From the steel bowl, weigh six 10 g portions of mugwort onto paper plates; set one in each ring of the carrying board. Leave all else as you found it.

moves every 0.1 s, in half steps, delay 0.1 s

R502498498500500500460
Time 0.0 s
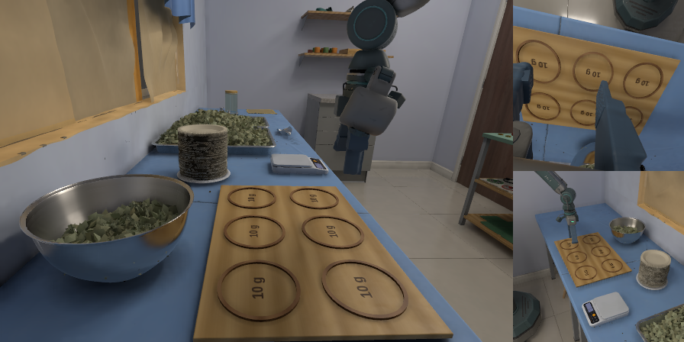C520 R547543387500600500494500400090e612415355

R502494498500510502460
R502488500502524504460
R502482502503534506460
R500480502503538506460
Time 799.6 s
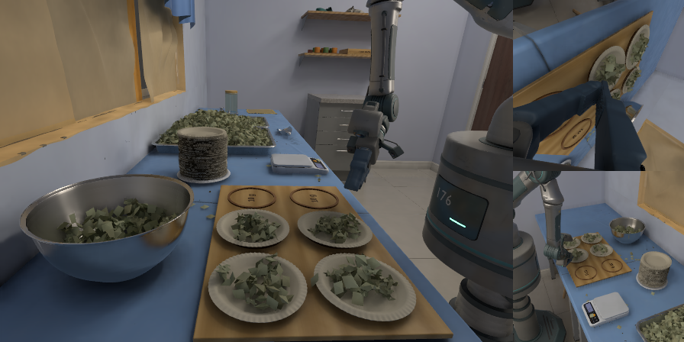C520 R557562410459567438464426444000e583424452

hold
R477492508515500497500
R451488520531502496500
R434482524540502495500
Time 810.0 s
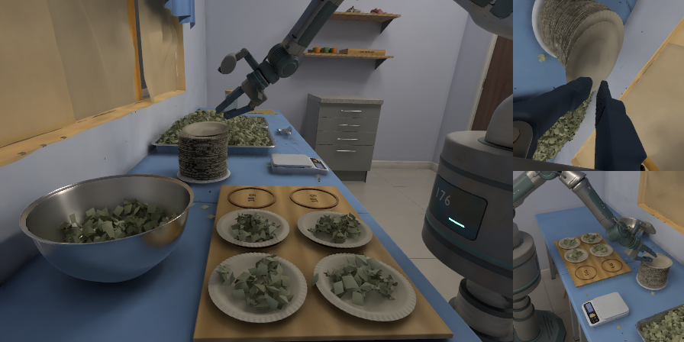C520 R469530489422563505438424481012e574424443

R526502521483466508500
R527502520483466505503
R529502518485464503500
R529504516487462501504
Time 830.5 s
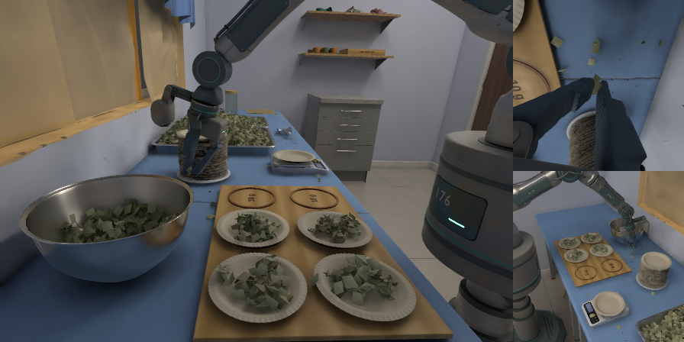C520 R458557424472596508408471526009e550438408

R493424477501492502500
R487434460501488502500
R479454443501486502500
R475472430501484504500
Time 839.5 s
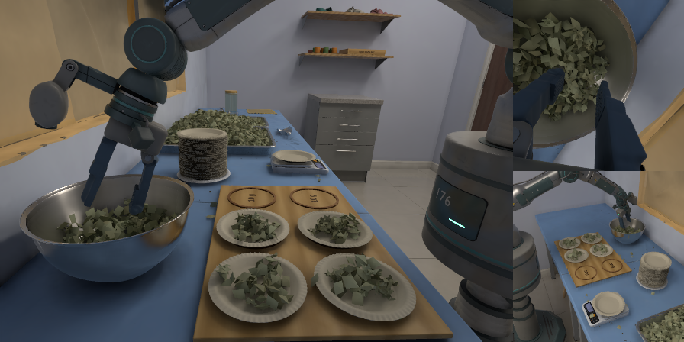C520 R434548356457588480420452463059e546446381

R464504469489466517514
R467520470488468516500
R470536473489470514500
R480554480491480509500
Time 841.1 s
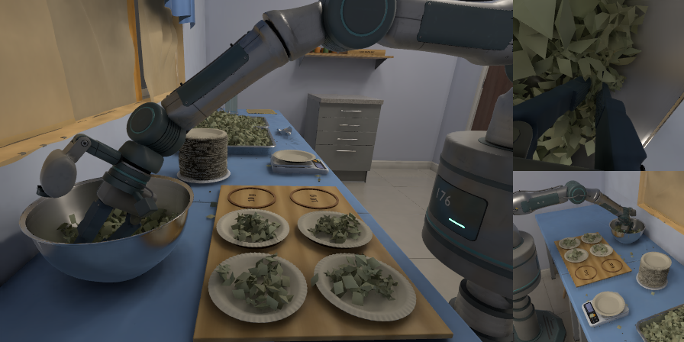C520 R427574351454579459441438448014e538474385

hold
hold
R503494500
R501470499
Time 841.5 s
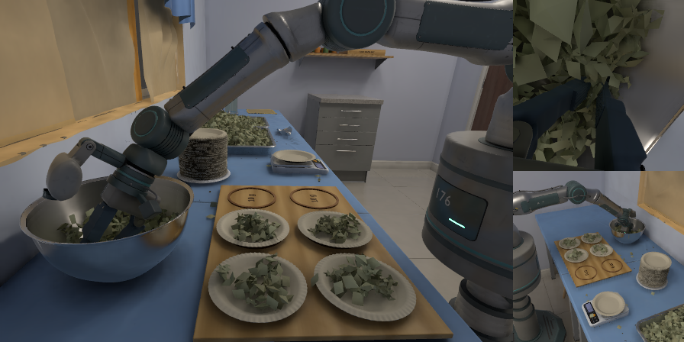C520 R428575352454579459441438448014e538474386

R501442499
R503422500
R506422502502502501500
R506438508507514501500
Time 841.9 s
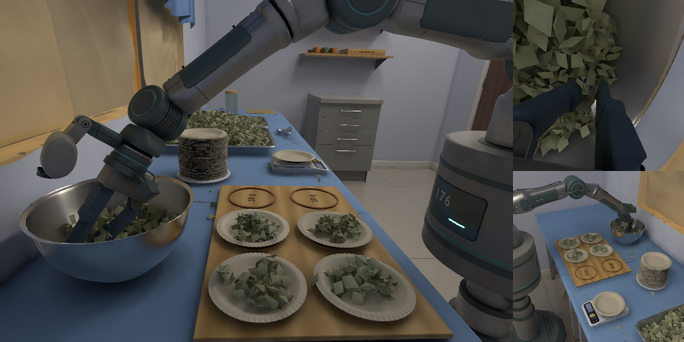C520 R428565352454579459441438448014e539466386

R508454515510528501500
R509466518512536502500
R509464521510536507500
R509464520507534511500
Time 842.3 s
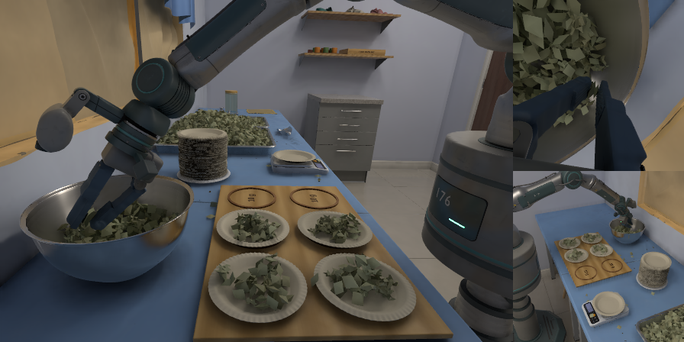C520 R429556354447580473433440456014e543454383

R510462519504532514500
R509462518500528518500
R510462517496526520500
R510464519491524520500
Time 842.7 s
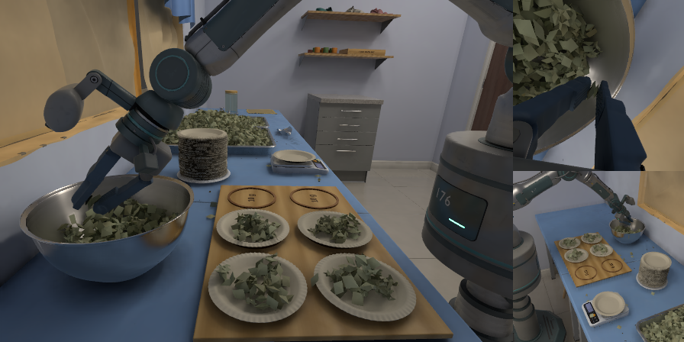C520 R430549357434574486432433470014e547444380

R511464520488520519500
R511462521482516520500
R510464519479514520500
R506474511483510513500
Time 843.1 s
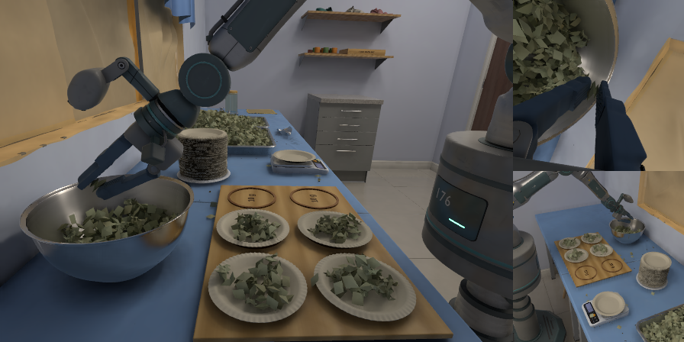C520 R432542361423563489439422486014e550437379

hold
hold
hold
hold
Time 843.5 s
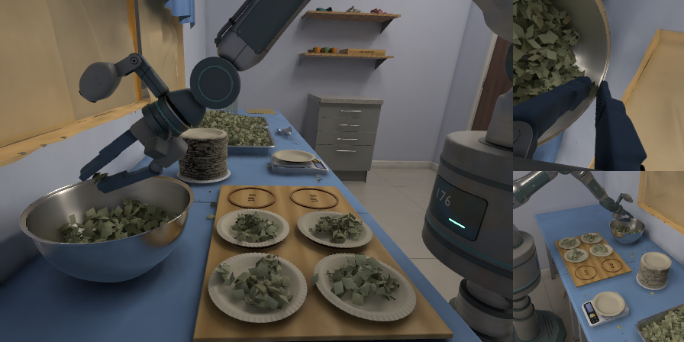C520 R432540361420559488442419492014e551435380

hold
R512500502502500488505
R520502503504500474510
R526502504505498466500
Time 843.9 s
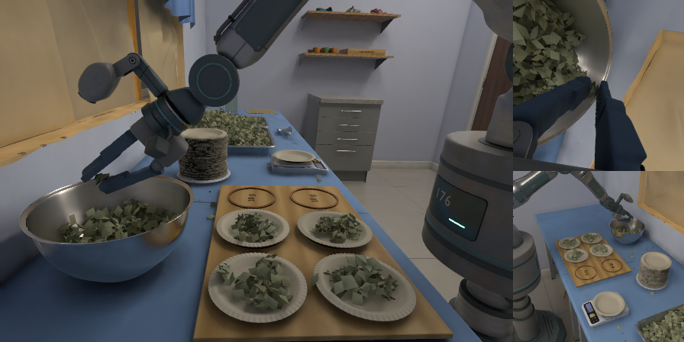C520 R433540361423563488438422491014e551435380

R526502504505498466516
R526504504505500466500
R526502504505500466521
R526502504505500466500
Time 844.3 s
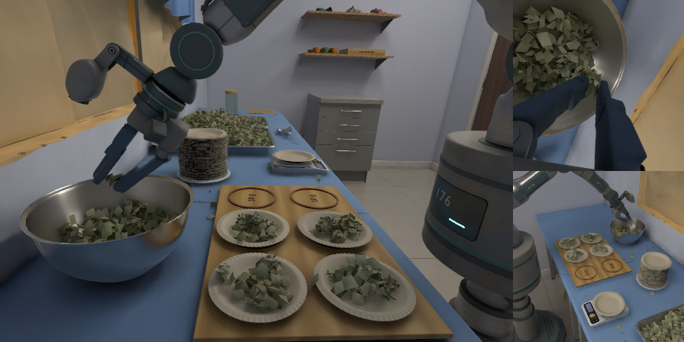C520 R438541362440579491421439488026e552433381

R526502504505500466505
R526502504505500466500
R525504506505502468506
R514506512503514478500
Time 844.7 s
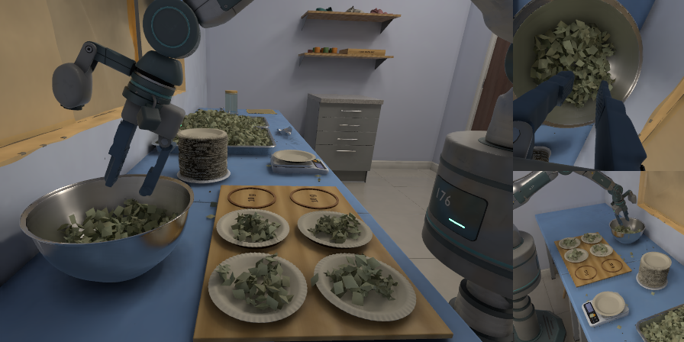C520 R442543363460591494410459486044e551436380

R503510521501530490507
R495512524500538498500
R493512524500538500506
R493512524500538502500
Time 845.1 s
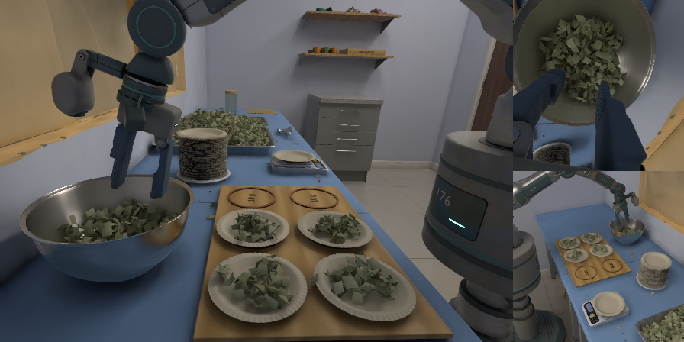C520 R442545367466594501406466505057e549440380

R492512525500540502506
R494512525502540502500
R495512524502538500507
R494512523502538499500
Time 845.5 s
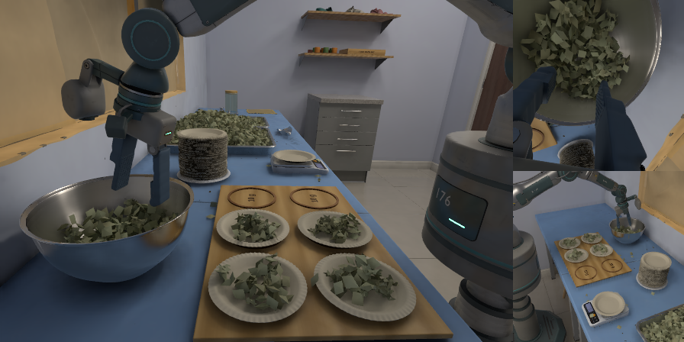C520 R441548371468594511411466530070e547445379

R496512525500538500508
R496516526501538502500
R497518524501538502508
R496522524502538499500
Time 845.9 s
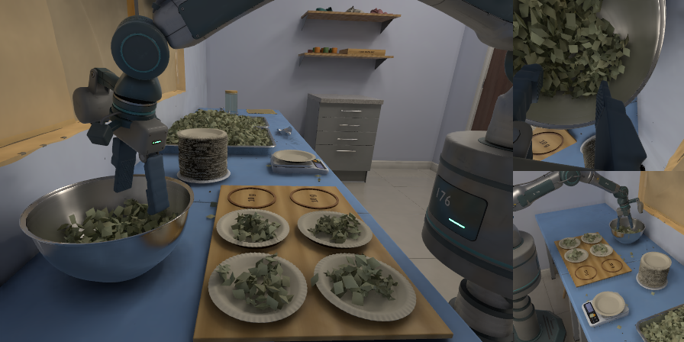C520 R439551376471594518422466552085e544451379

R496530522502538499500
R497546521500532500500
R500562514501522501500
R502572510501512501500
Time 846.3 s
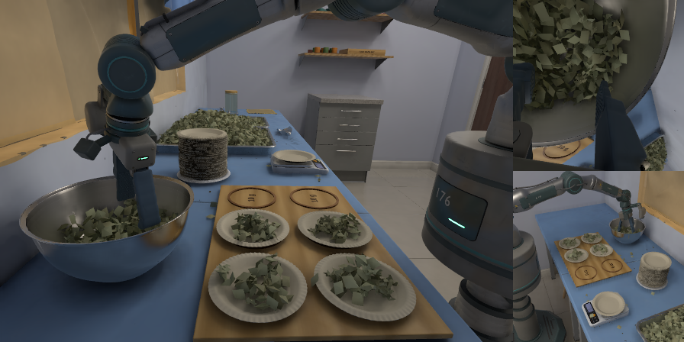C520 R438559380477594525436467570089e541462379

R503570503
R503560503
R506548500498500499480
R509536492491500492500
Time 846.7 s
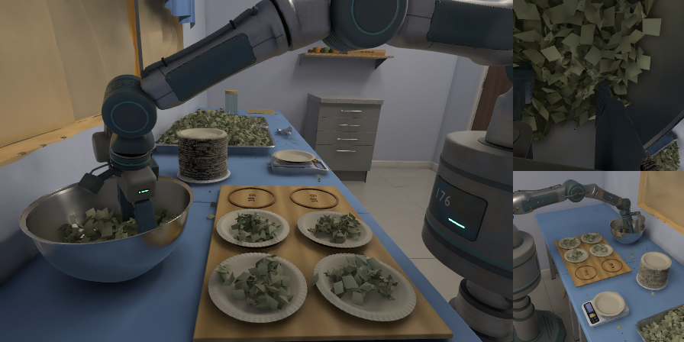C520 R438573381478594526439466571088e539474378

R517528483483500486460
R524526481480500483500
R525520479482498487479
R524514478488498493500
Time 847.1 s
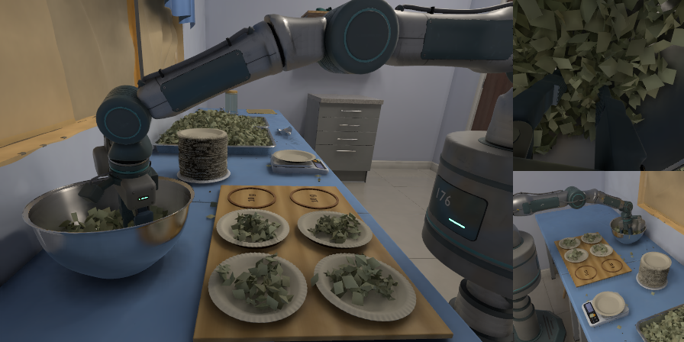C520 R440577377487598517437479574044e538483380

R524512481495500496484
R524512481502500501500
R520508483506500505496
R516504487509500508500
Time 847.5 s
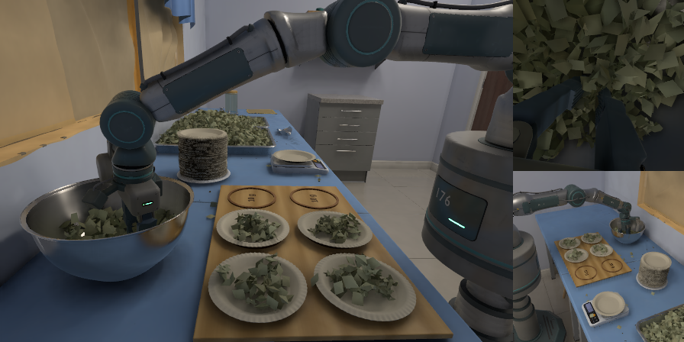C520 R443580374487598515436480574016e538480379

R510500495511500509496
R508498496512500510500
R508498496512500510500
hold
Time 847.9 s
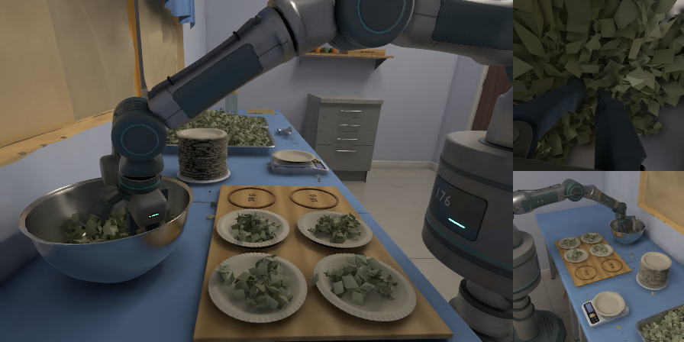C520 R445580372481596522438471573011e540474375

R506498500503500503500
hold
hold
hold
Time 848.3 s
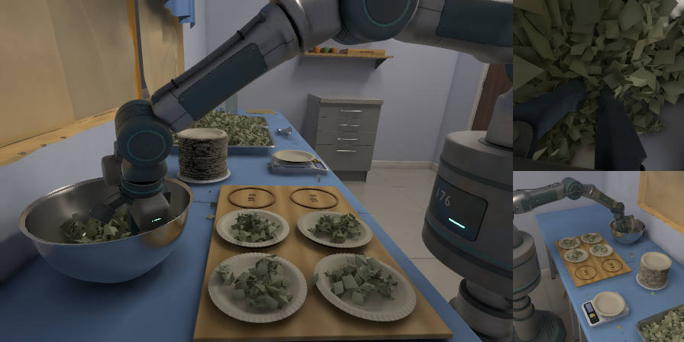C520 R445580372479595525439468572011e540472374

hold
hold
hold
hold
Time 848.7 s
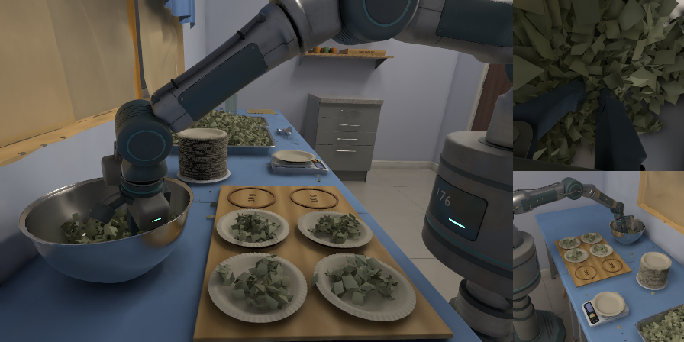C520 R445580372479595525439468572011e540472374

hold
hold
hold
R502490501502498501500
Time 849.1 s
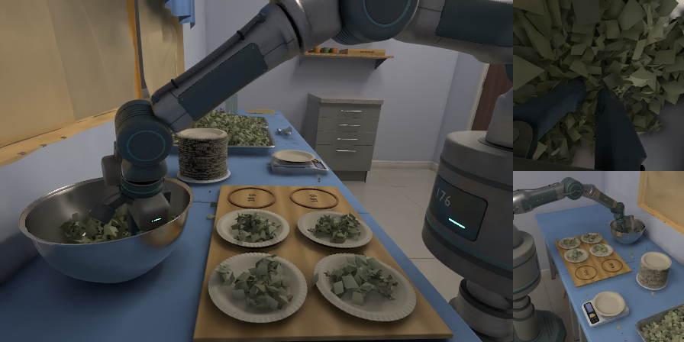C520 R445580372479595525439468572011e540472374

R502482501503496503500
R502470501505492504500
R502464501506490505500
R500452503507488507500
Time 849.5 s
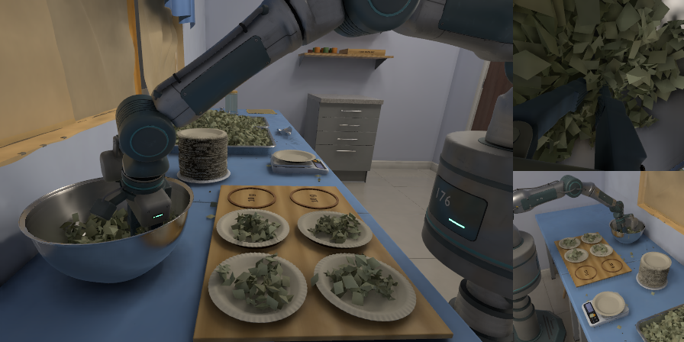C520 R445577372476594526437465569011e541469373

R500446503509488508500
R500440503509488511500
R499444501507486510500
R493452496500478508500
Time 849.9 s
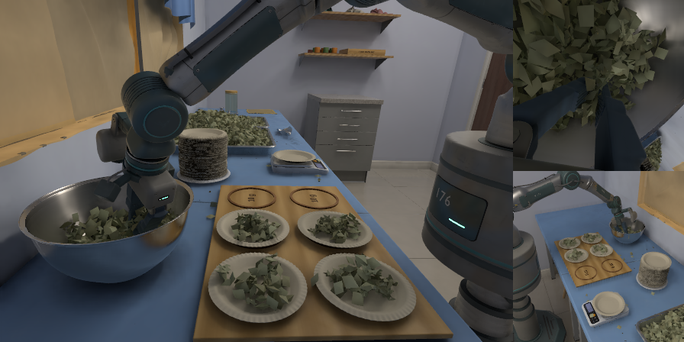C520 R445567372468590529434457561011e543458372

R489462491493468507500
R485468489488464507500
R486470488487464509500
R486468485489464512500
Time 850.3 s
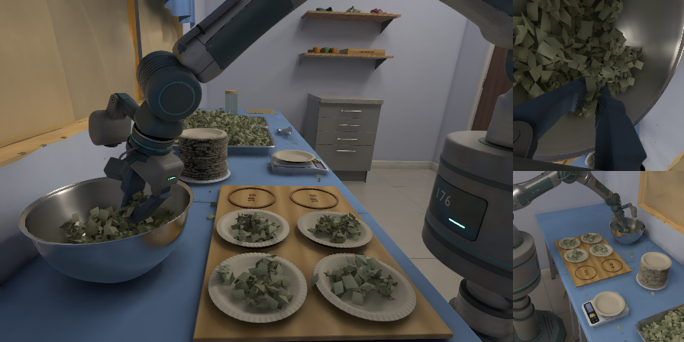C520 R442560370459589517424456548011e546449375

R486466487493464516500
R485466487495466518500
R486468486497468519500
R487468485500470521500
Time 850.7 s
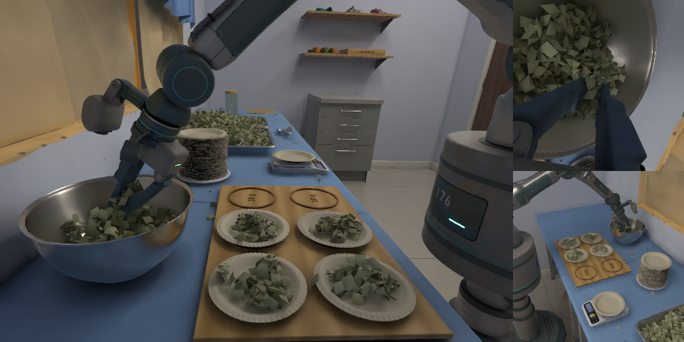C520 R439554367447585502419449531011e548442379

R487468489502472522500
R487468488505472525500
R486466488508474525500
R489466485510476527500
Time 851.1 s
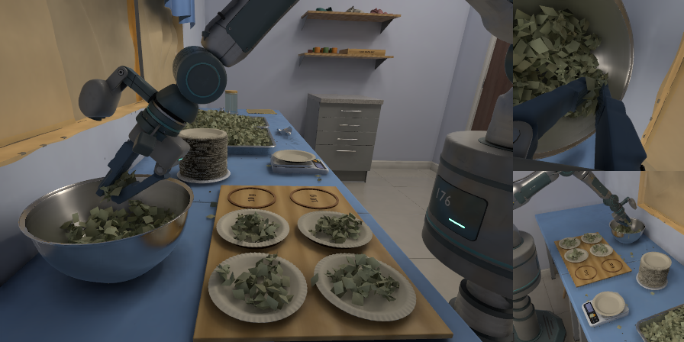C520 R436548365435575492424436513011e550438381

R487466484513478528500
R488466488516480530500
R489468487518484529500
R493478493512490519500
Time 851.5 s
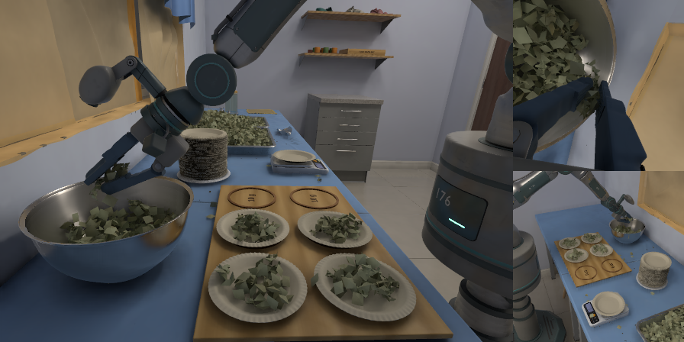C520 R433541362423563488437422496011e551435381

hold
hold
hold
hold
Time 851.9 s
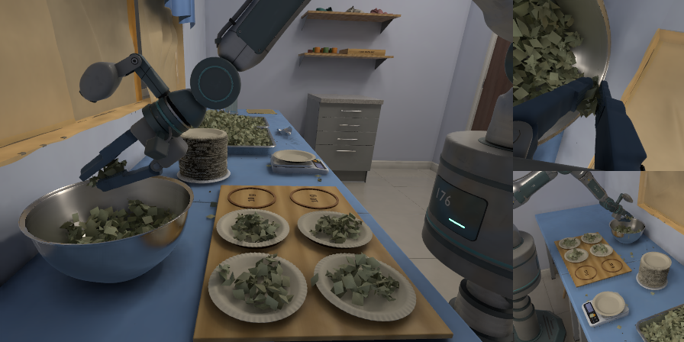C520 R432540361420559488442419492011e551435380

hold
hold
hold
hold
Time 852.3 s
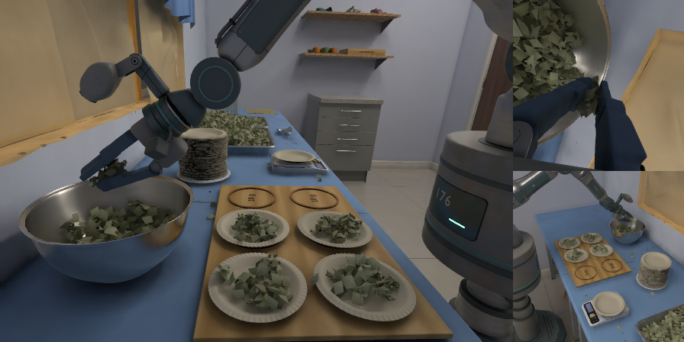C520 R432540361420559488442419492011e551435380

hold
hold
hold
hold
hold
